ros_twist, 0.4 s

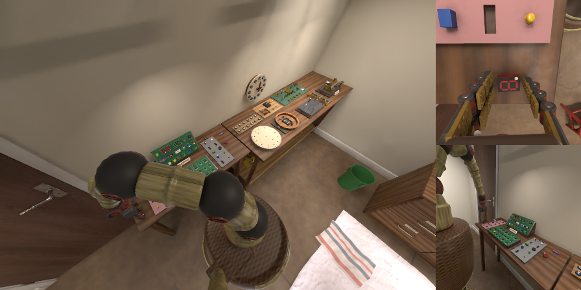R 462 382 31, 1 0 -100, -100 -2 -1, 48. Base. Camera 34 151 958, 45 -38 -81, -64 -77 1

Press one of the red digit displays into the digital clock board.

twist: {linear: {x: -0.001, y: 0.000, z: -0.004}, angular: {x: 0.00, y: 0.00, z: 0.00}}
gripper: {position: 0.027}
cmd_vel: {linear: {x: 0.000, y: 0.000}, angular: {z: 0.000}}
